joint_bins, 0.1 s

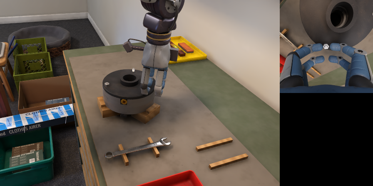R joints -14 27 93 0 60 -42, 871 141 103, 0 0 -100, 56 83 0, 16, tips 18 -16 131, 18 16 131, -18 13 130, -18 -13 130. Torso joints 293. Base. Camera 617 -377 483, 31 77 -56, 94 -35 4

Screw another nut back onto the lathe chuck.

127 129 127 128 129 89 10 128 129 128 128 127 128 128 128 128 128 128 128 128 128 128 128
